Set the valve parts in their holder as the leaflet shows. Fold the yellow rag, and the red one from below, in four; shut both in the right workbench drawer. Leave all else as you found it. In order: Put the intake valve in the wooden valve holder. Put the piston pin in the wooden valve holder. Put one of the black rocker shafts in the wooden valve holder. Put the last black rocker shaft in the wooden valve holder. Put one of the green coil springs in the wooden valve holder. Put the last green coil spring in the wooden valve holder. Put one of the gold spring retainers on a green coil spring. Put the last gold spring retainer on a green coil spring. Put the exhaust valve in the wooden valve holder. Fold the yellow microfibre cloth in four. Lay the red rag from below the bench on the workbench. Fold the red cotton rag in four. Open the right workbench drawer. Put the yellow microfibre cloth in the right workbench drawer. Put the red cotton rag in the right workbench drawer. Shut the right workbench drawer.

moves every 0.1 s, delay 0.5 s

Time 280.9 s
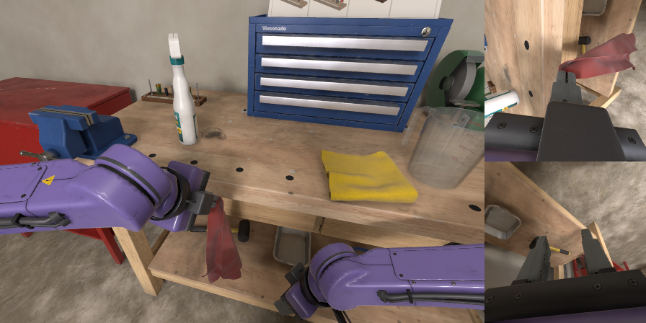C535 R525636308477594525425499434045e608548267 L484578329528571564471570435001e386547280 E510535

hold
hold
hold
hold
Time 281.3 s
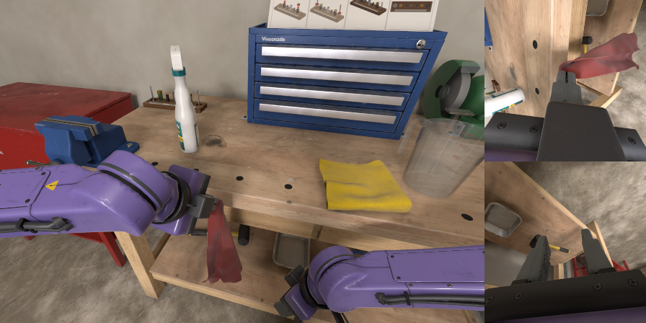C535 R525637308477594525425499434045e608548268 L484579329528571564471570435001e386547280 E510535

hold
hold
R500497500 L500497500
R500492500e500493500 L500492500e500493500
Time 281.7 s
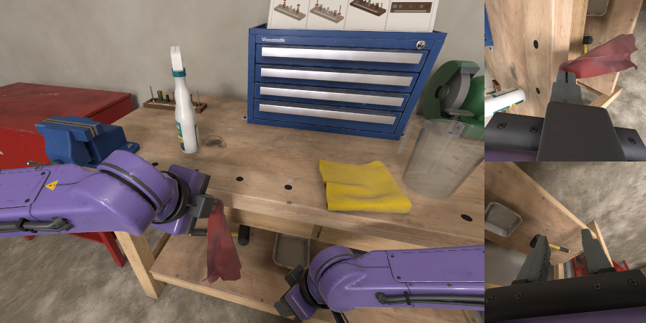C535 R525637308477594525425499434045e608549268 L484579329528571564471570435001e386547280 E510535

R500486500e500486500 L500486500e500486500
R500479500e500479500 L500479500e500479500
R500473499e500475499 L500473500e500475500
R500468500e501471498 L500468500e500472499
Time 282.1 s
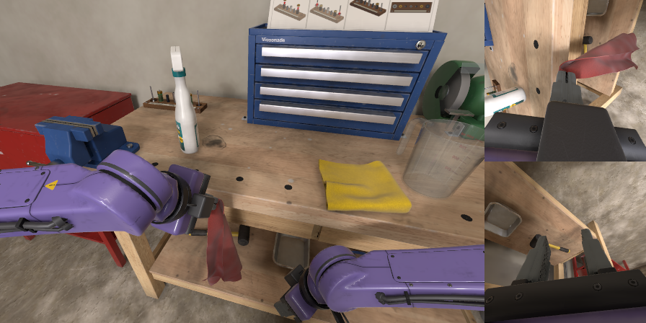C535 R525637308477594525425499434045e608548268 L484579329528571564471570435001e386547280 E510535

R500468500e501470498 L500468500e500471499
R500470500e500471499 L500470499e500472500
R500472500e500472500 L500472500e500472500
R500472500e500472500 L500472500e500472500
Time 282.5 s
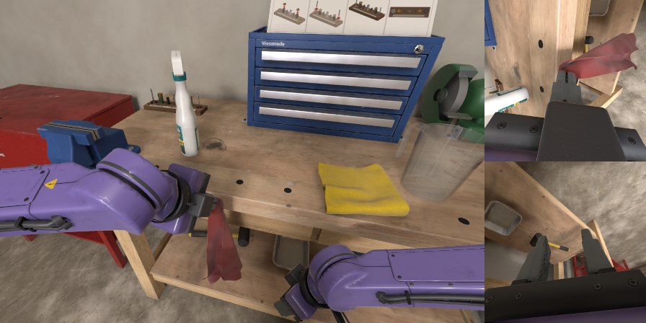C535 R525637308477594525425499434045e608547268 L484579329528571564471570435001e386546280 E510535

R500472500e500472500 L500472500e500472500
R500472500e500472500 L500471500e500472500
R500471500e500472500 L500471500e500472500
R500471500e500472500 L500471500e500472500
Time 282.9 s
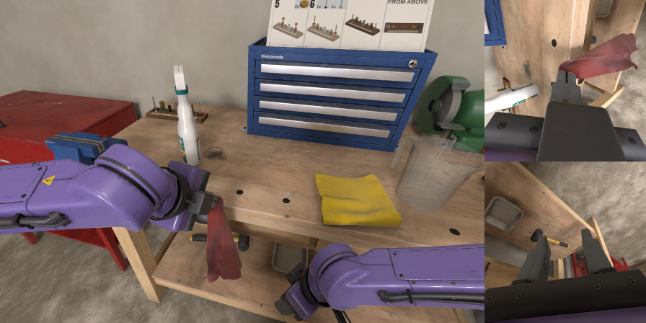C535 R525636308477594525425499434045e609547267 L484577329528571564471570435001e386546280 E510535

R500471500e500472500 L500472500e500472500
R500472500e500472500 L500472500e500472500
R500473500e500472500 L500473500e500472500
R500473500e500472500 L500473500e500472500
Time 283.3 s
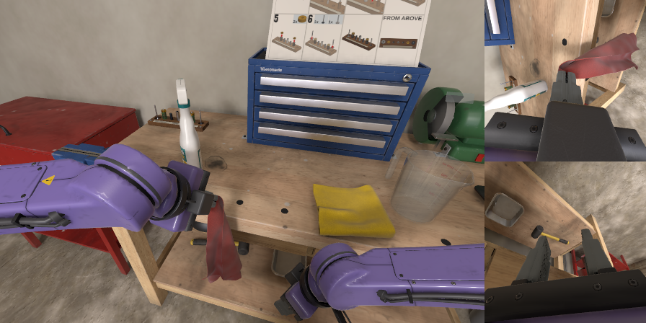C535 R525636308477594525425499434045e609548267 L484577329528571564471570435001e386547280 E510535

R500473500e500472500 L500473500e500472500
R500472500e500472500 L500471499e500472500
R500473500e500472500 L500472499e500472500
R500474500e500473501 L500474500e500473500
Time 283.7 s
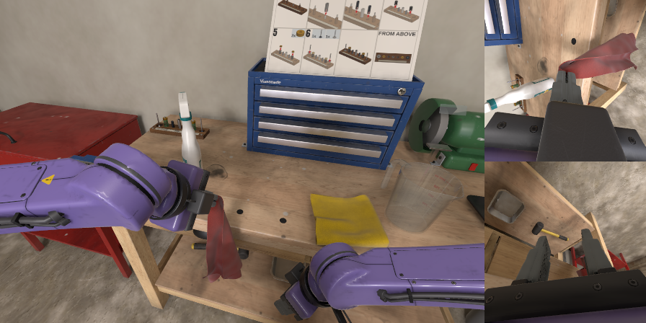C535 R525635308477594525425499434045e609547267 L484577329528571564471570435001e386546280 E510535

R500479499e500476502 L500479500e499475501
R500485500e500482502 L500484500e499481501
R500492500 L500491500
R500496500
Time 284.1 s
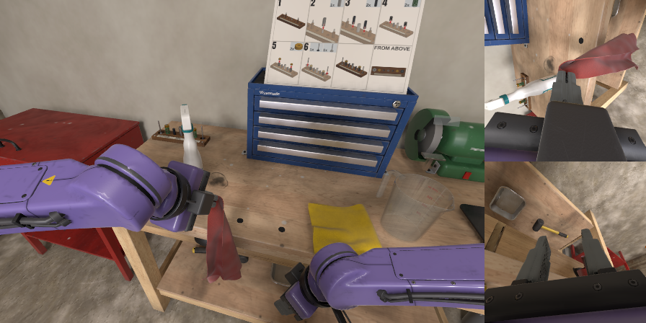C535 R525636308477594525425499434045e609547267 L484577329528571564471570435001e386546280 E510535

hold
hold
hold
hold
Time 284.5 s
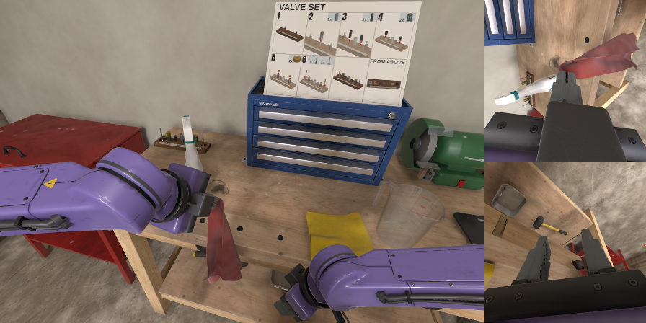C535 R525637309477594525425499434045e608548268 L484579329528571564471570435001e386547280 E510535

hold
hold
hold
hold
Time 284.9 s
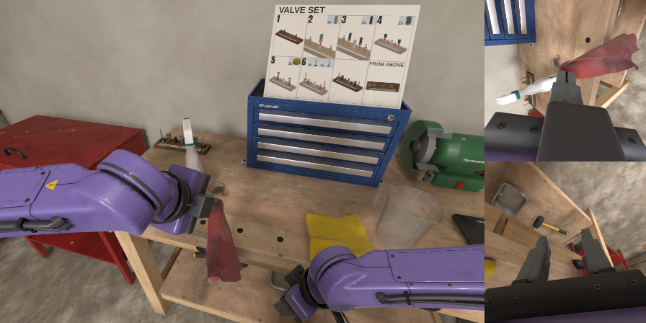C535 R525637308477594525425499434045e608548268 L484579329528571564471570435001e386547280 E510535

hold
R498499500500501500500 L500499500499498500500
R496499500 L499499500498495500500
R493497501500503500500 L499498500496492500500
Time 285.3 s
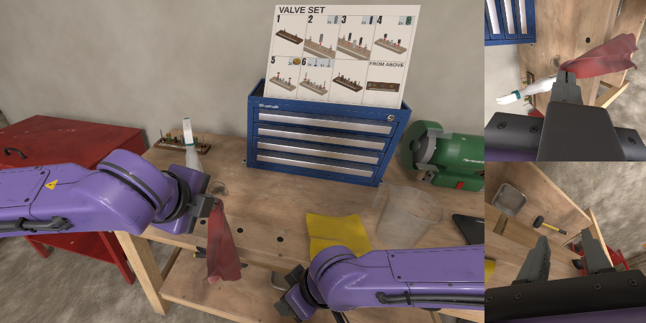C535 R525637308477594525425499434045e608548268 L484579329528571564471570435001e386547280 E510535

R491497501501504500497 L498498501495490499500
R490496501501505500500 L498497501493488499500
R490496501501504501500 L498497501493487499500
R489495502501504501500 L498497500493487499500
R490495502501505501500 L499497500493487499500
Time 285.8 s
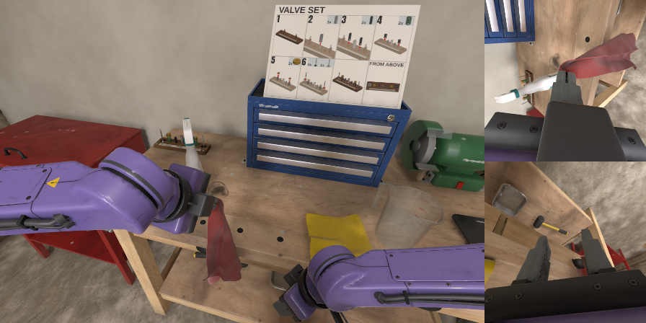C535 R524637309477594526424499435045e608548268 L484579329526572564473569433001e387547281 E510535

R489496502501505500500 L498497500493487500500
R489496502501505500500 L498497500493487500500
R489496502500504500497 L498497500493487500500
R489495501500505500500 L498497500493487499500
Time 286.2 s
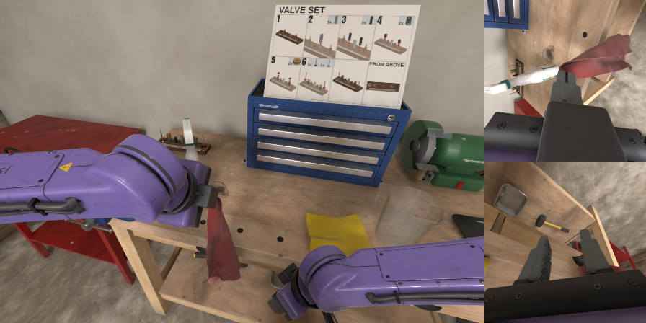C535 R521636309478594527421500439042e604546270 L483578329519576562483564425001e390542281 E510535

R489496501500505501500e490497505 L499496500493487499500e512489502
R489496501501505501500e489497505 L499496500493487499500
R489496502501504501500e490497505 L499497500493487499500
R489496502501504500500e487495505 L498497500493487499500
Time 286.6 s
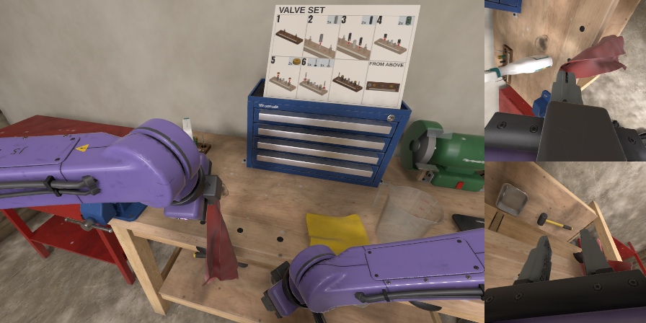C535 R518634310480593530418500443042e600544272 L483577329510581558495558419001e394537281 E510535

R489495502501505500500 L498497500493487499500
R490496501501505500497 L498497499493487500500
R489496501501505500500 L499497499493487500500
R489496501501504500500 L499497499493487500500
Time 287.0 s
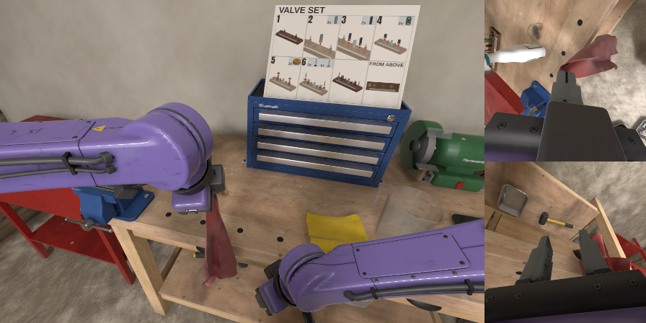C535 R513633310481593531414500449039e595542274 L482576329502586551510550414001e400532282 E510535

R489496501501504501500 L499497499494487499500
R489495502500505501496 L499497500494487499500
R489495502500505501500 L499497499493487499500
R489495501500505500500 L499497499493487499500
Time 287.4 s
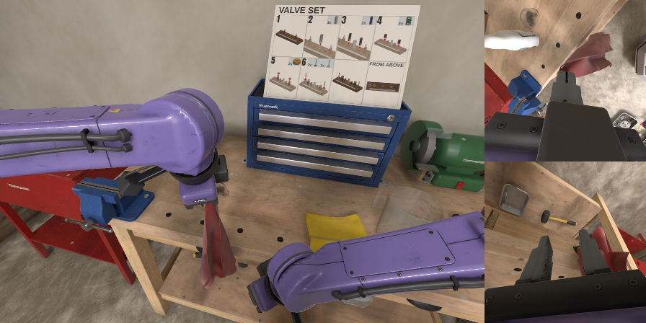C535 R510632311483593533412500453039e591540275 L482575329495590544523543413001e404528281 E510535

R490496501501504500500 L499496499493487499500
R490496501501504500500 L499496499493487499500
R491497501501504500500e490498503 L499497499494488499500
R491497501501504500500 L500497499495490500500
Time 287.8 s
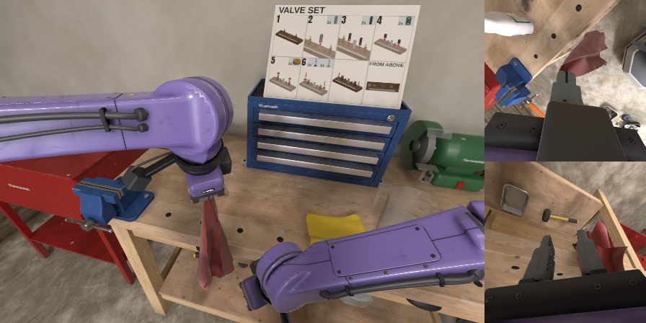C535 R507631311484592534409500458034e588538276 L481575329491592537535538414001e407526280 E510535

R493498501 L500498500496492500500e507498502
R495498501500502501500 L500498500497494500500
hold
hold
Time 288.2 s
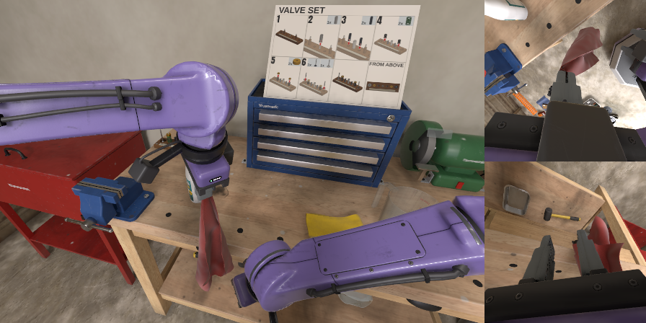C535 R503629312486592536407500462034e583536276 L481573329487595528548530417001e411523280 E510535

hold
hold
hold
hold
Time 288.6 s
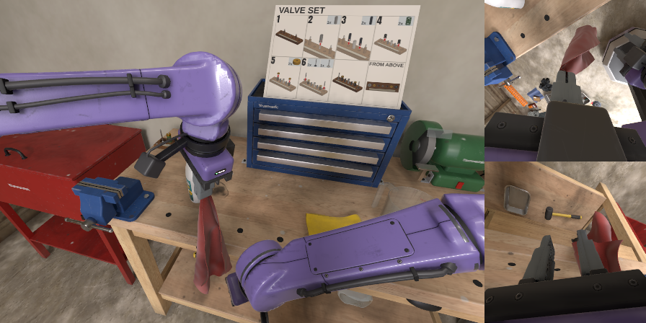C535 R501629312486592537406500465034e580536277 L481573329485596522555527421001e413522280 E510535

hold
hold
hold
hold
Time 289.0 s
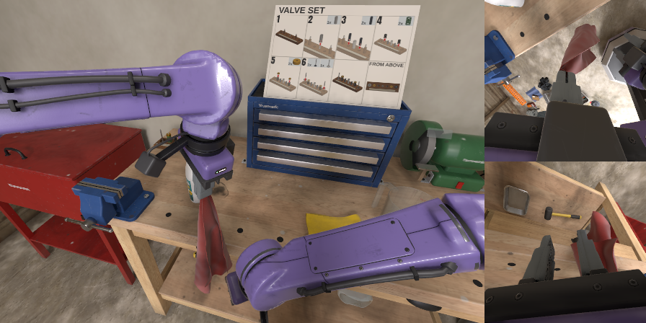C535 R501628312486592537406499466034e580536277 L481573329485596522556526421001e414522280 E510535

hold
hold
hold
hold
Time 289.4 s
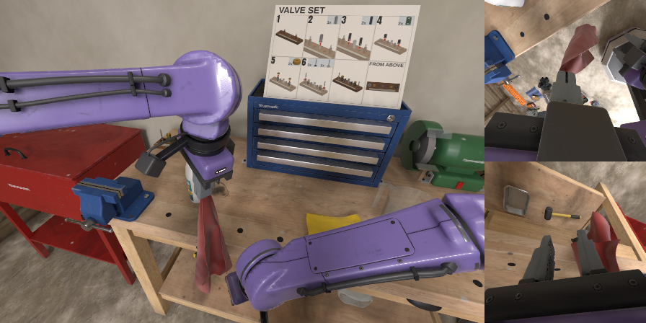C535 R501628312486592537406499465034e580536277 L481573329485596522555526421001e414522280 E510535

hold
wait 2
R498499502500503500497
R496499504500505500500
R493498506500509499500
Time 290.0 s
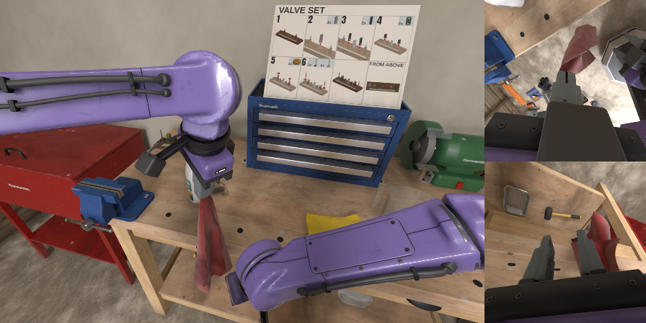C535 R501628312486592537406499465034e580536277 L481573329485596522555526421001e414522280 E510535

R490497508500512499495
R489496510500514500500
R488496510499515500500
R488497510499515500500
R488497510499515500496e476499502
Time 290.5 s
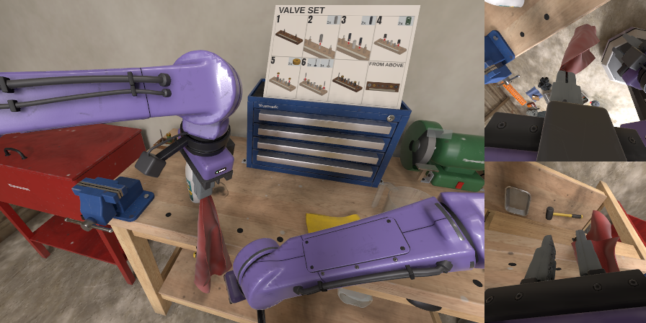C535 R500628313487592537405500469031e579536277 L481573329485596522555526421001e414522280 E510535

R488497510500515500500e477500502
R489497510500515500500
R490500510500513500500
R493504510500511500500
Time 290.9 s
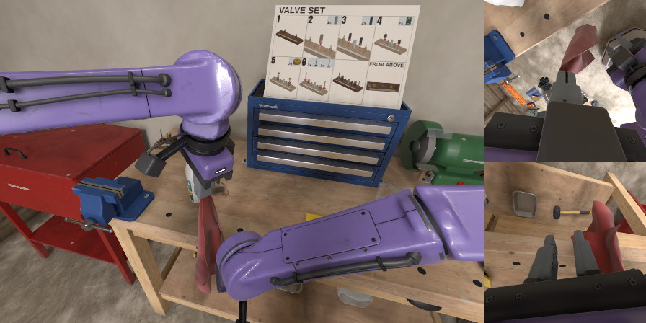C535 R497627316494592538401500484026e572534278 L481573329485596522555526421001e414522280 E510535

R496511509
R498515509
R500517508
R500516507
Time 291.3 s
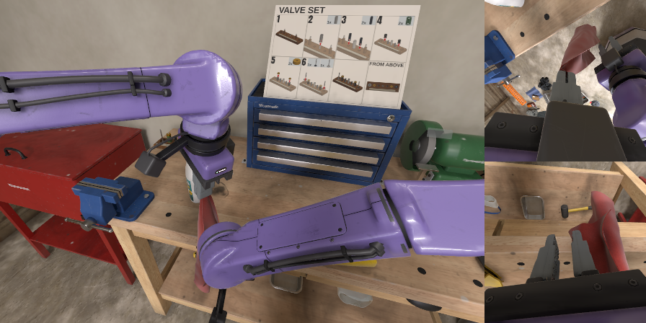C535 R493626320501593538400500503022e562533278 L481573329485596522555526421001e414522280 E510535

R501513506
R500509504
R500506502
Re501504503
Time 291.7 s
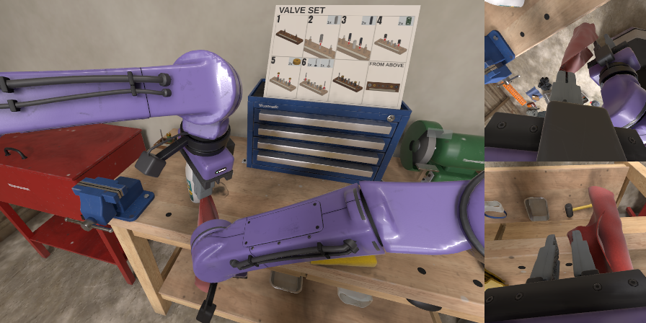C535 R491631323504593537400500509022e557535280 L481573329485596522555526421001e414522280 E510535

hold
hold
hold
hold
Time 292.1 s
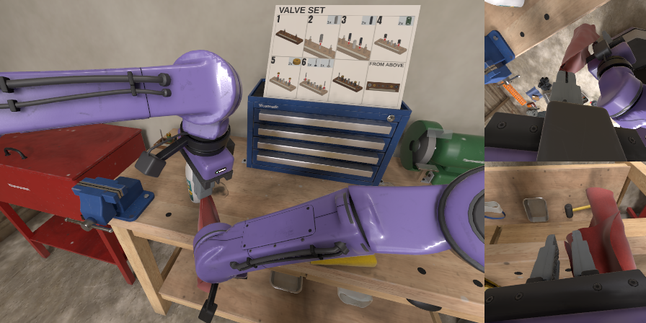C535 R491634324503593538400500509022e556537281 L481573329485596522555526421001e414522280 E510535

hold
hold
hold
hold
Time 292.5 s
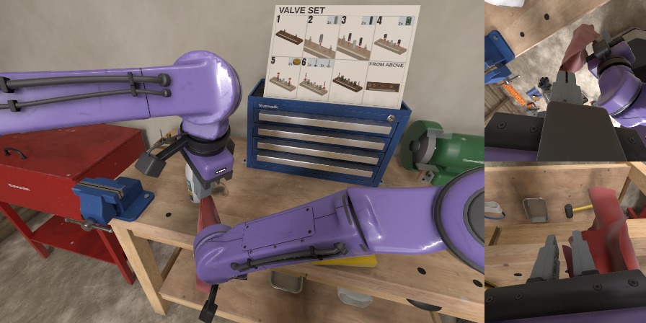C535 R491635324503593538400500509022e557538282 L481573329485596522555526421001e414522280 E510535

hold
hold
hold
hold
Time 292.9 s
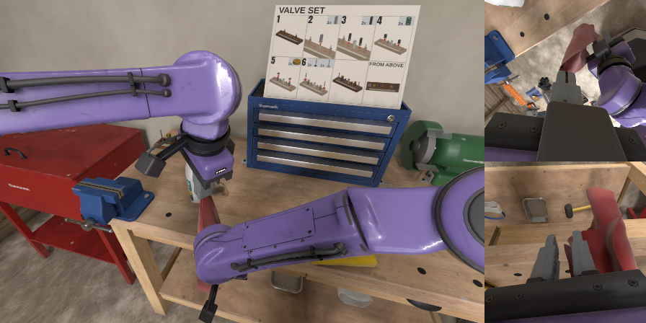C535 R491635324503593538400500509022e557538282 L481573329485596522555526421001e414522280 E510535

hold
hold
R500499500500500500493
R502499500
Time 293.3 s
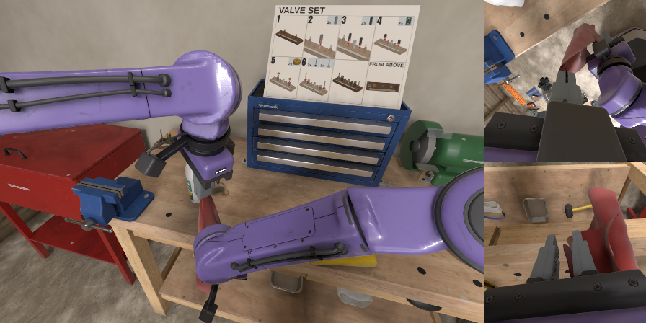C535 R491635324503593538400500509022e557538282 L481573329485596522555526421001e414522280 E510535

R503499501
R504500502499500500500
R504501503
R503502504
R502503504500500500497
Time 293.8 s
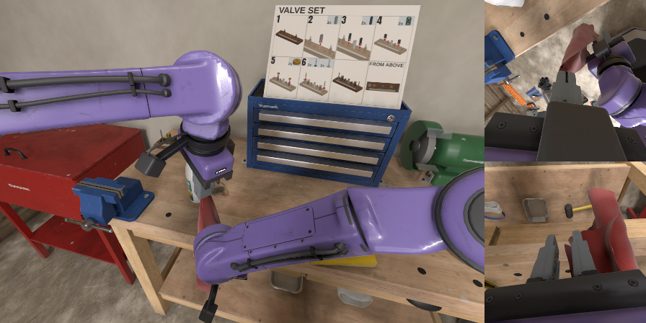C535 R491635324503593538400500509015e557538281 L481573329485596522555526421001e414522280 E510535

R501503503500500500497
hold
hold
hold
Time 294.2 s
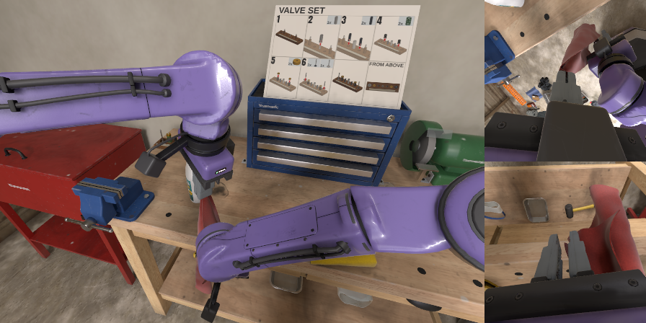C535 R492635325503593537400500509015e558538282 L481573329485596522555526421001e414522280 E510535

hold
hold
hold
hold
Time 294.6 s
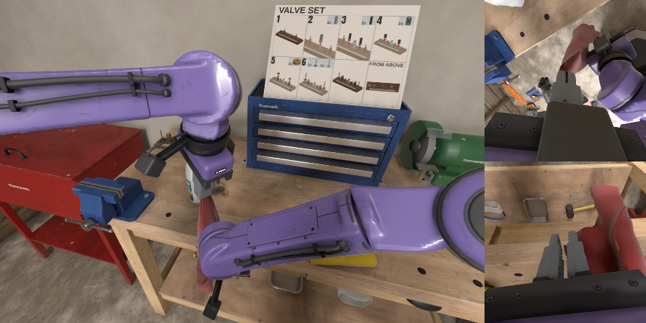C535 R493635326503593537400500509012e558539282 L481573329485596522555526421001e414522280 E510535

hold
hold
hold
R500499500503500500500
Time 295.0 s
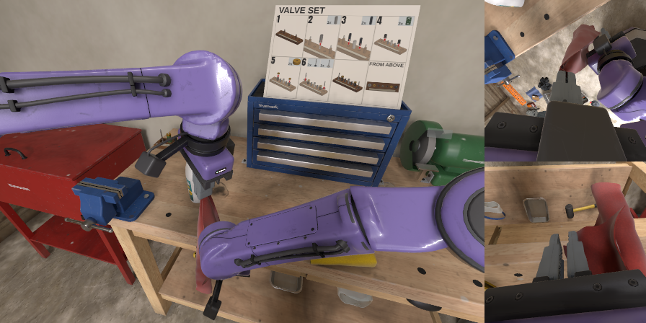C535 R493636326503593537400500509012e558539282 L481573329485596522555526421001e414522280 E510535

R500499500505500500500
R499499500509499500500
R499499500511499499500
R499499500513499499500e486489491
R499498500514499499500
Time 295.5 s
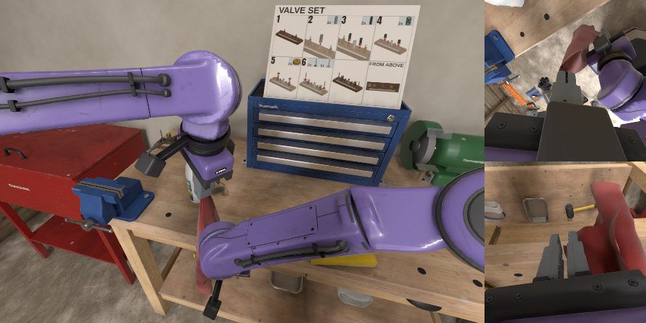C535 R493636326503593537400500509012e558539282 L481573329485596522555526421001e414522280 E510535

R499498500514499500500
R499498500514499500500
R500498500514499499500e487497494
R500498500514499499500e492503500
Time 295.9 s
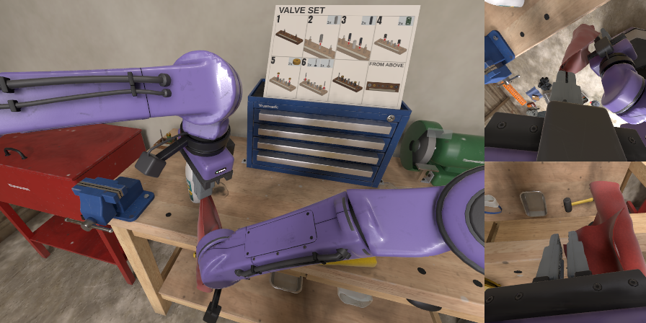C535 R493635326503590544400500508012e555536280 L481573329485596521555526421001e414522280 E510535

R499498500514499499500e497508505
R499497500514499499500e498510507
R499498500514499499500e498512509
R499498500514500499500e497514510
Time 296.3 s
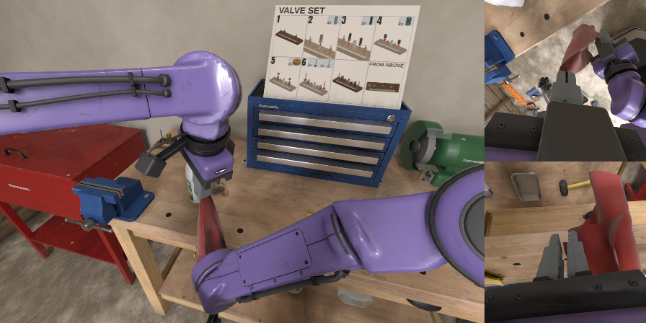C535 R492635326503580559400499507012e549533276 L481573329485596521555526421001e414522280 E510535

R499498500514500499500e497515510
R499498500514499500500e496516510
R499498500514499500500e496518510
R500498500515499499500e496519511
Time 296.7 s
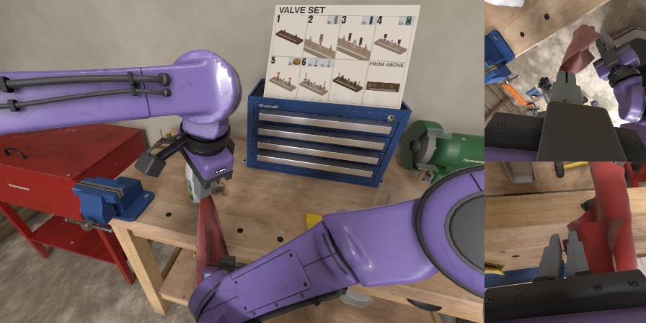C535 R492634326504571570400499506012e548534277 L481573329485596522555526421001e414522280 E510535

R499498500515499499500e495520510
R499498500514499499500e497523511
R498499499513499499500e511536519
R499499499511500499500e525552525
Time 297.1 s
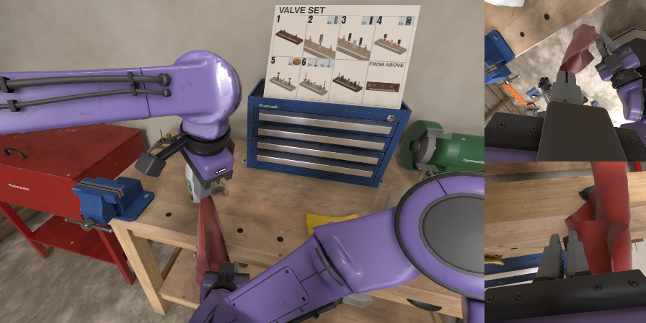C535 R492633326504559580400499505012e547539281 L481573329485596522555526421001e414522280 E510535

R501499500509500499500e527550522
R502500501507500500500e520537514
hold
hold
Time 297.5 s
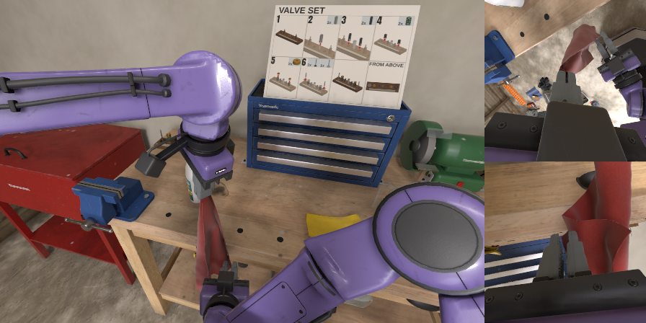C535 R492633326503545589400499504012e546545284 L481573329485596522555526421001e414522280 E510535

hold
hold
hold
hold
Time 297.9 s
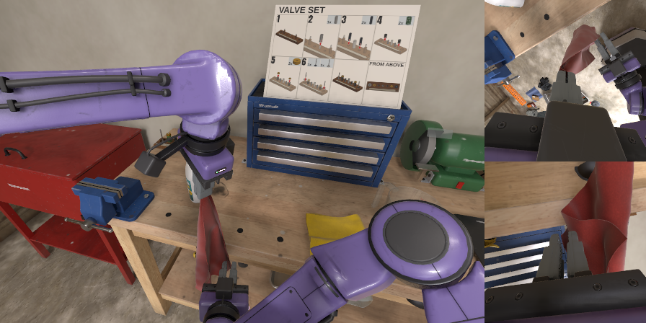C535 R492632326503535594400500503012e554561291 L481573329485596521555526421001e413522280 E510535

hold
hold
hold
hold
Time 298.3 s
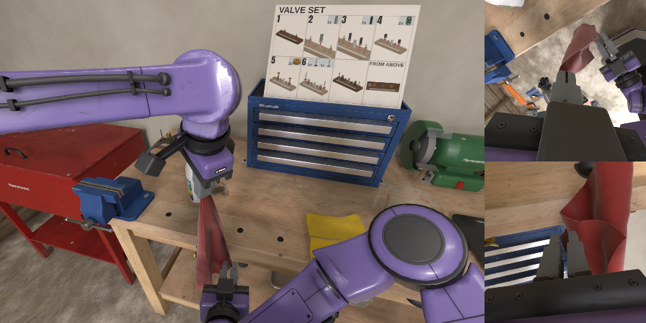C535 R492632326503534594400499503012e554562292 L481573329485596522555526421001e414522280 E510535

hold
R501500500500498500500e505503501
R501500501500496500500e512504502
R502500502500492499500e522508503
R503500503500490499500e529509503
R503500504500488500500e531508502
R503501504500488500500e527503500
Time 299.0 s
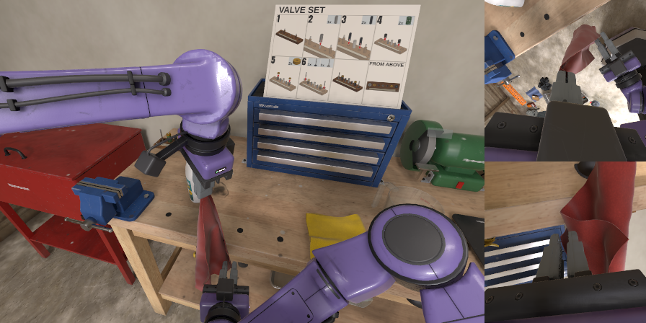C535 R492632326503534594400499503012e554562291 L481573329485596522555526421001e414522280 E510535

R501502505500489500500e521497499
R501502505500491500500
R500501505500493500500
R500501504500495500500
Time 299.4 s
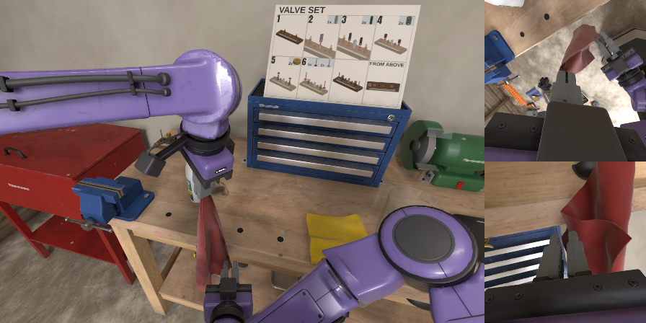C535 R492632327495534594400500495012e562564292 L481573329485596522555526421001e414522280 E510535

hold
hold
hold
hold
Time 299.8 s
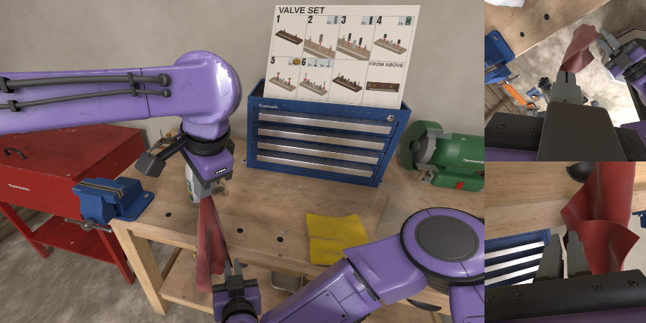C535 R493633329484534593402500483012e568564292 L481573329485596522555526421001e414522280 E510535

hold
hold
hold
hold
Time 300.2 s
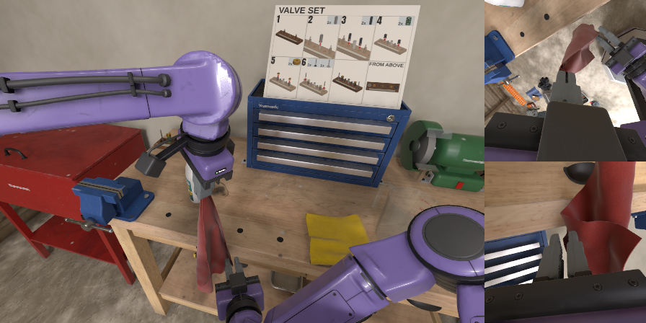C535 R493633329481534592402500479012e568563292 L481573329485596521555526421001e414522280 E510535

R500500501500500500496
R500500503500500500488
hold
hold
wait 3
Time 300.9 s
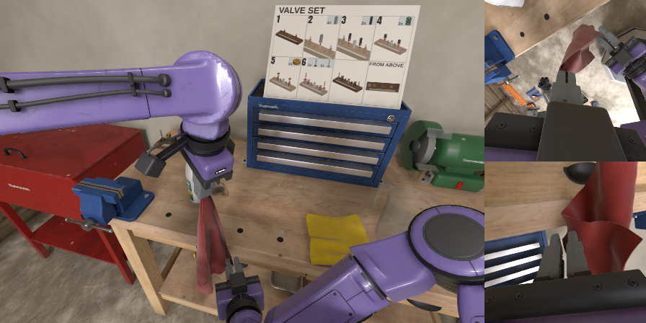C535 R493633329481534592402500479006e568563292 L481573329485596522555526421001e414522280 E510535

hold
hold
hold
hold
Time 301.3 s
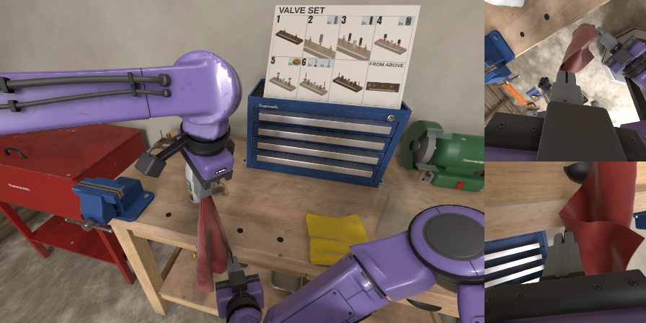C535 R493633330481534592402500479002e568563292 L481573329485596522555526421001e414522280 E510535

hold
hold
hold
hold
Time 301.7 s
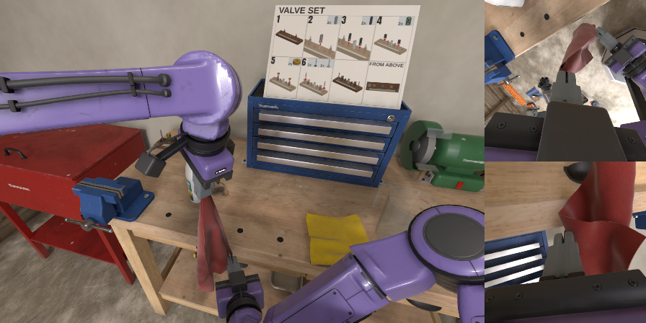C535 R493633330481534592402500479002e568563292 L481573329485596522555526421001e414522280 E510535

hold
hold
R502497499498498498500 L500501500500502500500
R505494497497497495500 L499502501501504501500
